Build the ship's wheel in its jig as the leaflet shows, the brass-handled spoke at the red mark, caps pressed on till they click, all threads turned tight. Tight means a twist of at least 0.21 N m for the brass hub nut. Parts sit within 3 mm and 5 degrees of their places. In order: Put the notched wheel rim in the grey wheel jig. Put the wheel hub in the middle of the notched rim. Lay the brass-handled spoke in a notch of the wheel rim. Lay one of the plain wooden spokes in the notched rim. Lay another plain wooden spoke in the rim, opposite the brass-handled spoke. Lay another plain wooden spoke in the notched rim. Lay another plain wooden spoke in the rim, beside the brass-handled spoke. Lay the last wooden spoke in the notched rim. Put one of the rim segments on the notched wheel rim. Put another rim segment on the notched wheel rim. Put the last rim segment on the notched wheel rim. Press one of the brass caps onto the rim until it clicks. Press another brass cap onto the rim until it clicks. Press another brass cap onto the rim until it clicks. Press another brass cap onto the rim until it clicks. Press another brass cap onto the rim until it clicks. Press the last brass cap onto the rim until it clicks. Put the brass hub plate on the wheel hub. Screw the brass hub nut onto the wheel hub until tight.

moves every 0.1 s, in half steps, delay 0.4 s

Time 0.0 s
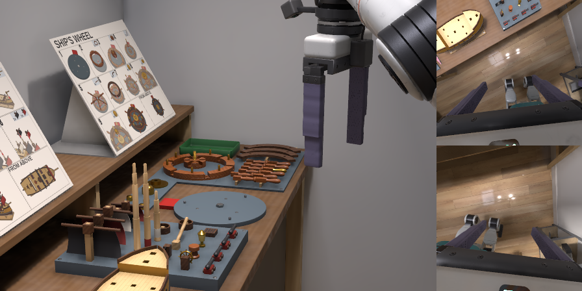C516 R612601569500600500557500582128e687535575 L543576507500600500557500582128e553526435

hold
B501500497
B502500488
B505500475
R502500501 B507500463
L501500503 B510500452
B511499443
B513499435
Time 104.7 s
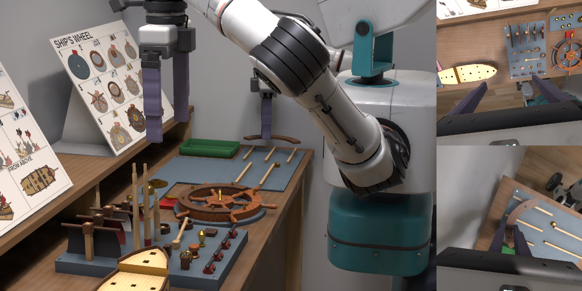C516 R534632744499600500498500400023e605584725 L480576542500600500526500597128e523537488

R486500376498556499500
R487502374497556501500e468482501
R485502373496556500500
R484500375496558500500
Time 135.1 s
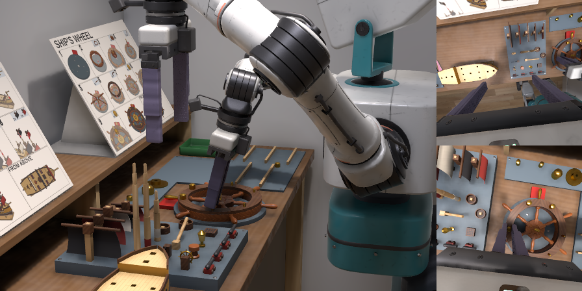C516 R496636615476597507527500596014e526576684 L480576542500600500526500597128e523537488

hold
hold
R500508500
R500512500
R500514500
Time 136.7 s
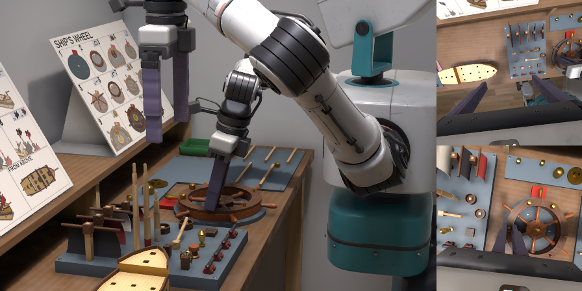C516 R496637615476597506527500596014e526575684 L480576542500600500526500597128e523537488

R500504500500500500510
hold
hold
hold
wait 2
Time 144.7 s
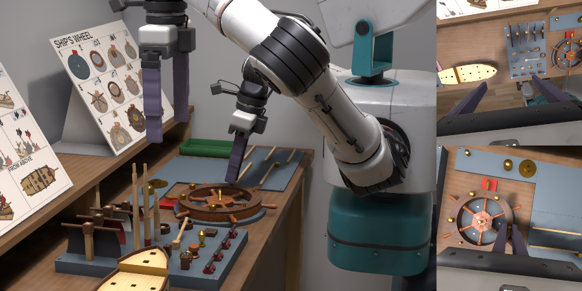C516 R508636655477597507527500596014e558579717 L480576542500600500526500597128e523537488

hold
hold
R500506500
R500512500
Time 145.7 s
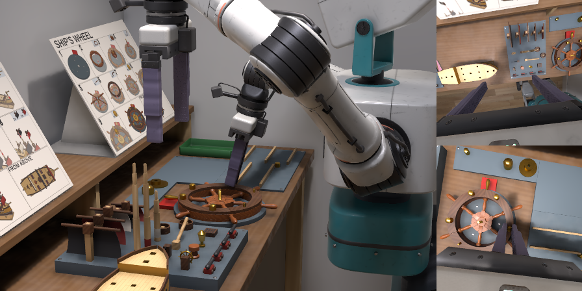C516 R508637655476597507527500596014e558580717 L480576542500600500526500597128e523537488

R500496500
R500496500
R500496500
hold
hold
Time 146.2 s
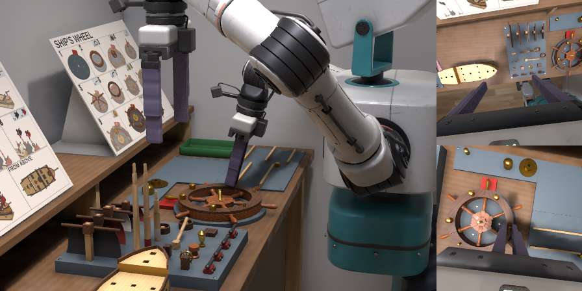C516 R508637655477597507527500596014e558580717 L480576542500600500526500597128e523537488

R500500500
R500504500499500502510
hold
hold
hold
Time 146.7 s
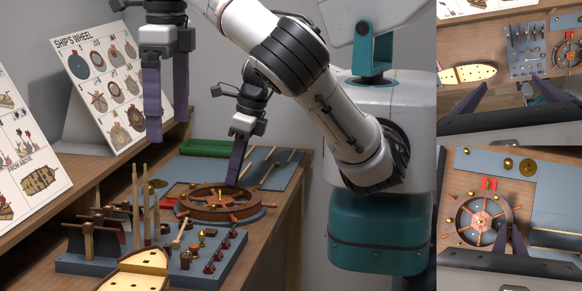C516 R508637655477597507527500596014e557580717 L480576542500600500526500597128e523537488

hold
hold
R500498500
R498484499
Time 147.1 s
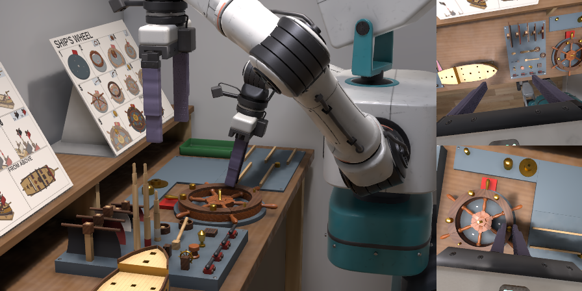C516 R508637655476597506527500596024e558580717 L480576542500600500526500597128e523537488

R492470498
R468466487
R440470476
R415480467
R402492462e431486444
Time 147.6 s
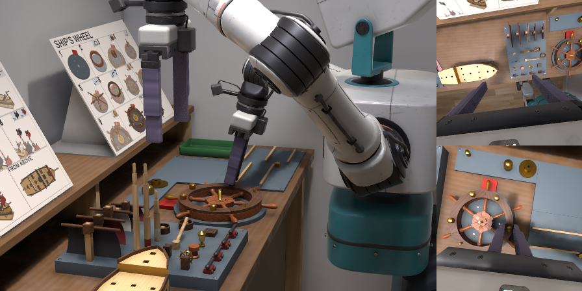C516 R507634655476597506527500596024e557579716 L480576542500600500526500597128e523537488

R397498459500500500500
R395500458
R393500457
R392500459
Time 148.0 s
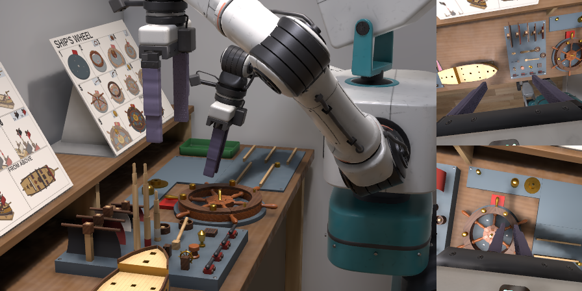C516 R490629648477597506527500596024e544576707 L480576542500600500526500597128e523537488

R394502460
R399504460
R408508463
R424514472
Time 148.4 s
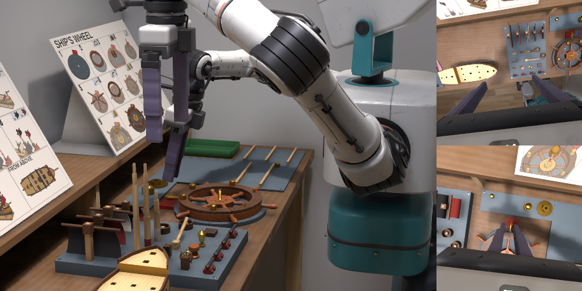C516 R470629640478597506527500596024e534575695 L480576542500600500526500597128e523537488

R448520483
R469520490
R486516497
R496512500
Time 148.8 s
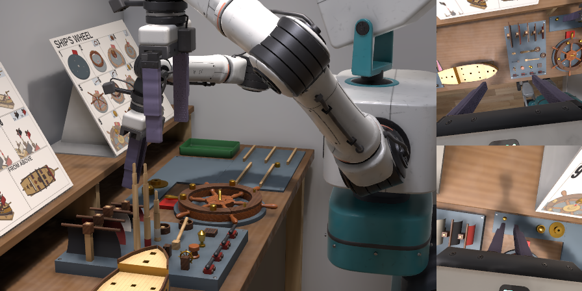C516 R448631631478597506527500596024e521576673 L480576542500600500526500597128e523537488

R500508500
hold
hold
hold
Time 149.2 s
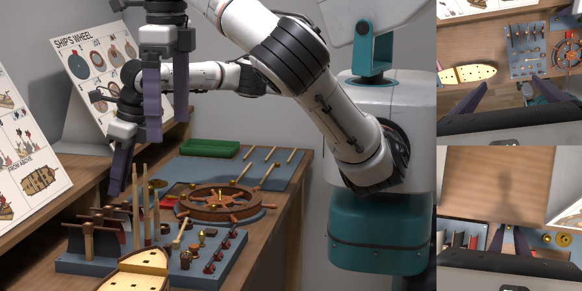C516 R444634630477597507527500596024e520577669 L480576542500600500526500597128e523537488

R502510501
R504522502
R501530503
R499530502
R500528500
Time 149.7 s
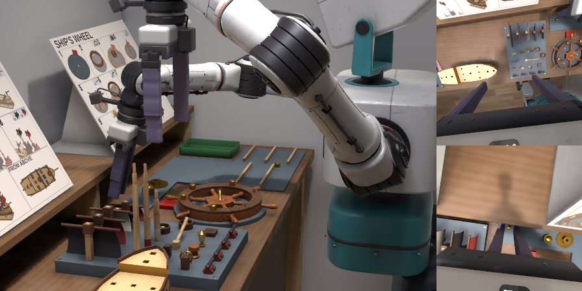C516 R444635630477597506527500596024e520578670 L480576542500600500526500597128e523537488

R500522500
R500514500
R500508500
R501504498
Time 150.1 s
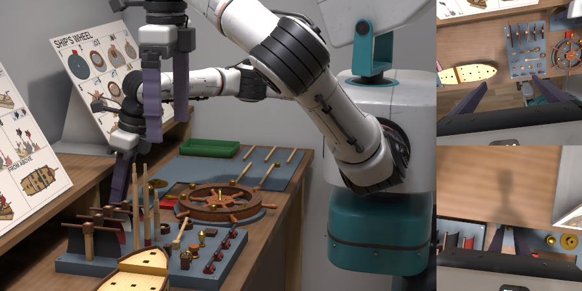C516 R444641630477597506527500596024e520581671 L480576542500600500526500597128e523537488

hold
hold
R500500500500500500476
hold
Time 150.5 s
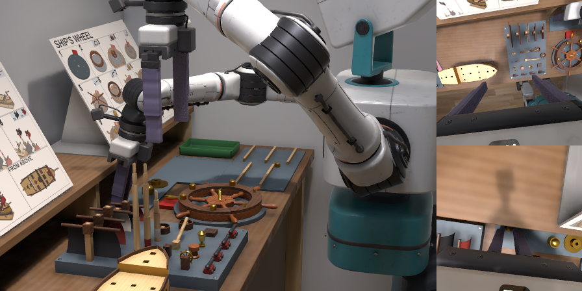C516 R444644630477597507527500596024e520582671 L480576542500600500526500597128e523537488

hold
hold
hold
hold
hold
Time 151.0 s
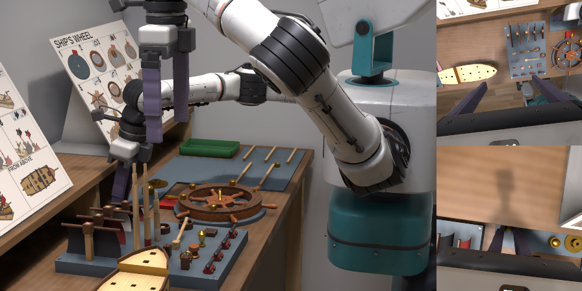C516 R444644630477597507527500596016e520582671 L480576542500600500526500597128e523537488

hold
R500482500
R503460499
R518438496
R540430494
R572446489
R602468485
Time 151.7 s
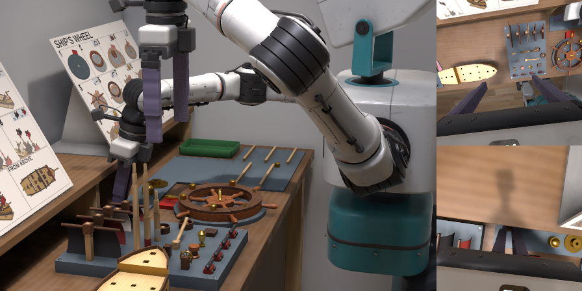C516 R444641630477597506527500596014e520580671 L480576542500600500526500597128e523537488

R616486484
R622498482
R622502482
R622502482
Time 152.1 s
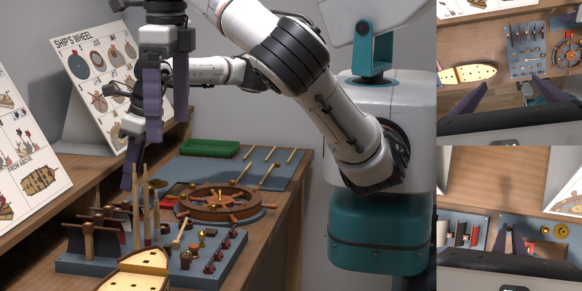C516 R456629628476597507527500596014e524574680 L480576542500600500526500597128e523537488

R620502481
R618502480
R607508483
R592512486
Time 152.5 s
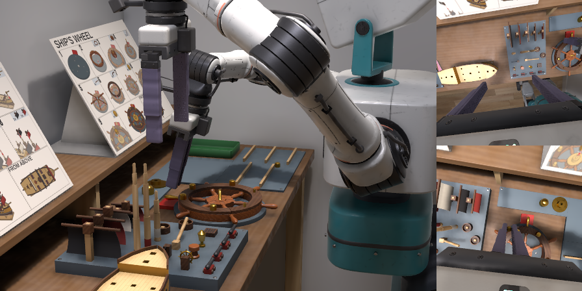C516 R479628625475597507527500596014e528573687 L480576542500600500526500597128e523537488

R563518489
R538522493
R517522498
R505516498
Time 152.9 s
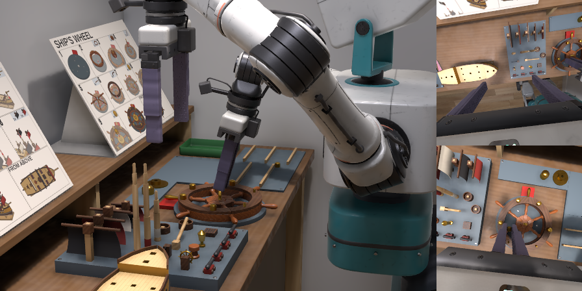C516 R506629621475597507527500596014e531571690 L480576542500600500526500597128e523537488

R501508498
hold
hold
hold
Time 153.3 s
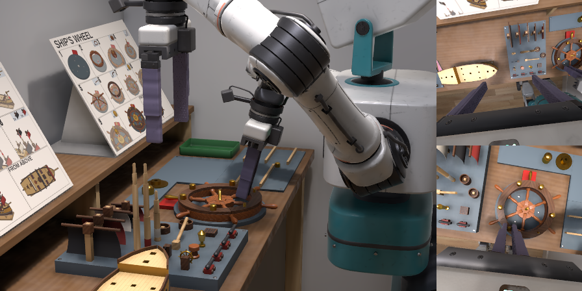C516 R513633619476597507527500596014e530573690 L480576542500600500526500597128e523537488

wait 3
R500504500
R500510500
R502510501
R500508500
R500508500
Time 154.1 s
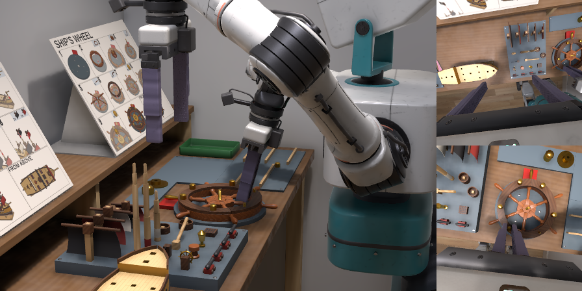C516 R513634619477597506527500596014e530573690 L480576542500600500526500597128e523537488

R500508500
R500508500e502496501
R500506500
R500504500
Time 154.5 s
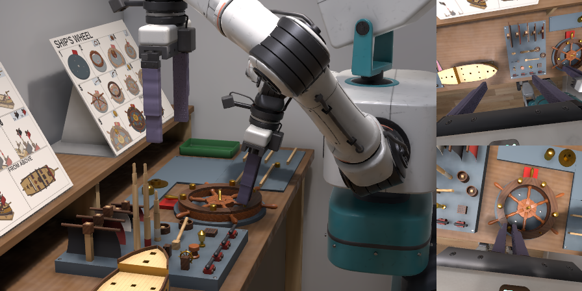C516 R513635619476597506527500596014e530574690 L480576542500600500526500597128e523537488

R500504500
hold
hold
R500508500
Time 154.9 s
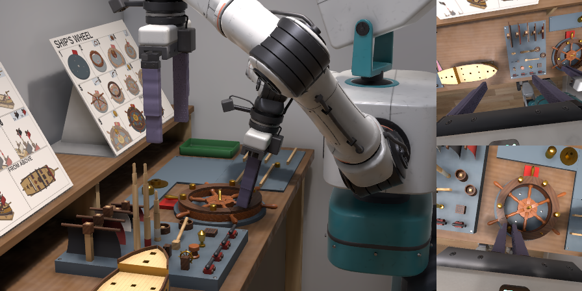C516 R513637619476597506527500596014e530574690 L480576542500600500526500597128e523537488

R500512500
R500514500
R500516500
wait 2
R500506500
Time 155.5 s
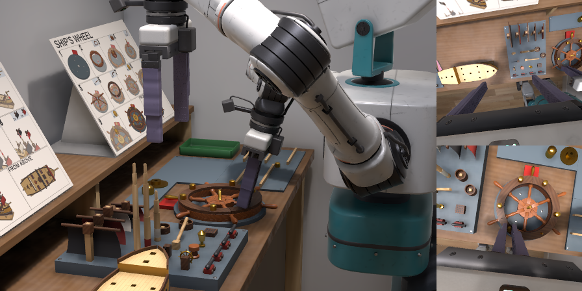C516 R513637619476597506527500596014e530574690 L480576542500600500526500597128e523537488

R500498500
R500496500
hold
hold
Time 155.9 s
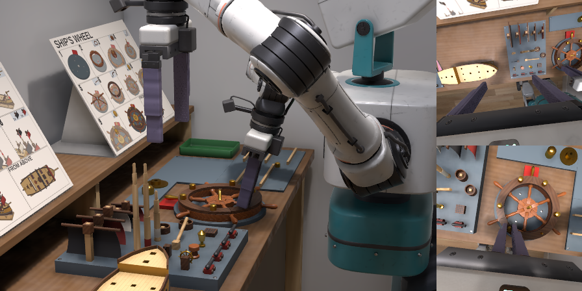C516 R513637619476597507527500596014e530574690 L480576542500600500526500597128e523537488

hold
hold
R500500500
R500504500500500500510
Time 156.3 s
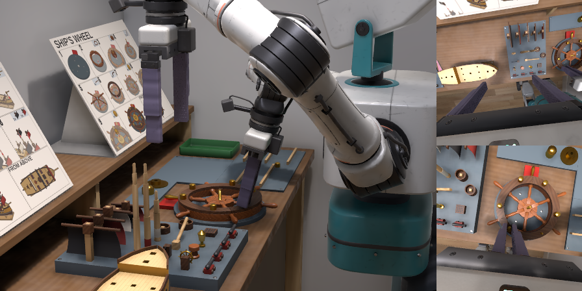C516 R513637619477597506527500596014e530574690 L480576542500600500526500597128e523537488

hold
hold
hold
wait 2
R500498500
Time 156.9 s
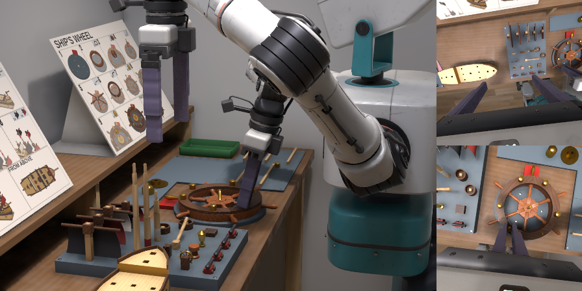C516 R513637619477597506527500596014e530574690 L480576542500600500526500597128e523537488

R501484503
R501468510500504500500
R510464535501514498500
R519470565499530497500
R527482592498556495500
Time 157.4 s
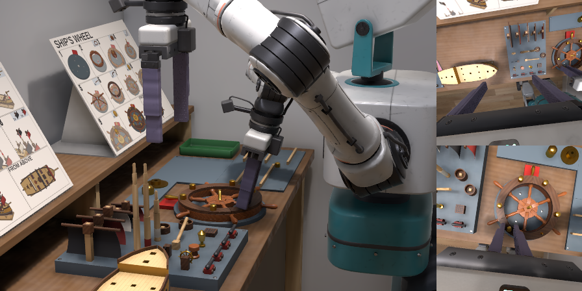C516 R514637619477597506527500596024e530574690 L480576542500600500526500597128e523537488

R533492610495580493500
R536498613493592492500
R536500613493594492500e593506572
R535502611494594494500
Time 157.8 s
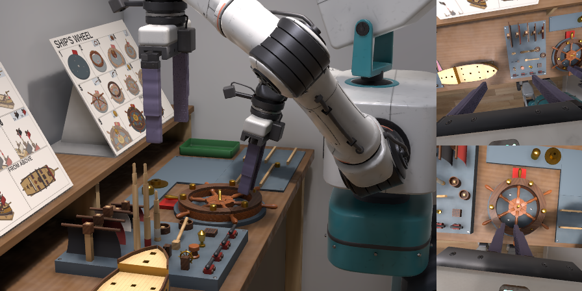C516 R516630627478597509538500593024e535571696 L480576542500600500526500597128e523537488

R536500609493594496500
R534500608492592498500
R533500610491592500500
R532502609493594501500
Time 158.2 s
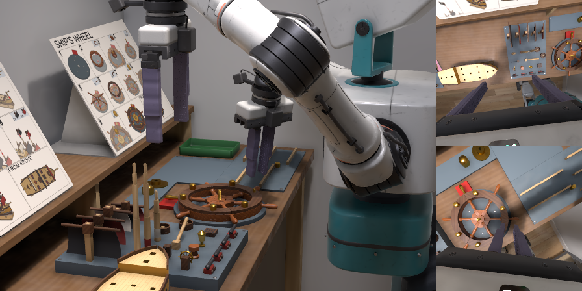C516 R524629654493599513590501543024e559573716 L480576542500600500526500597128e523537488

R530502608492592502500
R528500607494590503500
R527502604495584504500
R524506593497564505500
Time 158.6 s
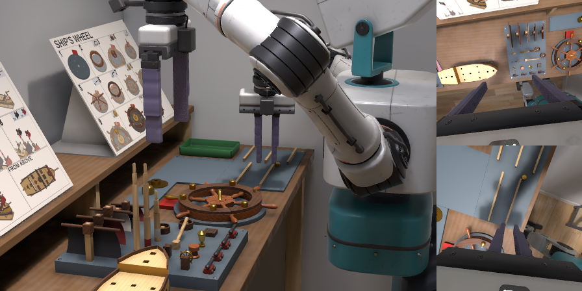C516 R532629678502600507596500473024e585580725 L480576542500600500526500597128e523537488

R520512580500540504500
R512518552502518501500
R507520529
R502516513
